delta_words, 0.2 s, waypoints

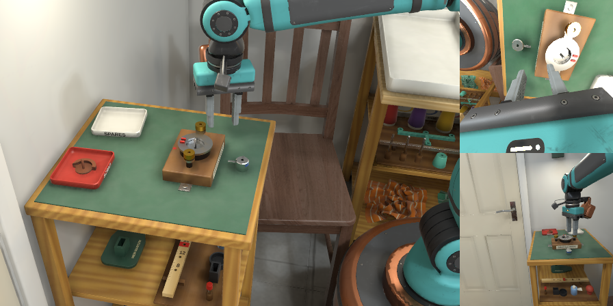R 5 580 870, 0 100 0, -98 0 -20, 40. Camera 1523, 2 61 79, 100 -3 0

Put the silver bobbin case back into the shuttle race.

R right 18 down 1 near 14 ccw 29
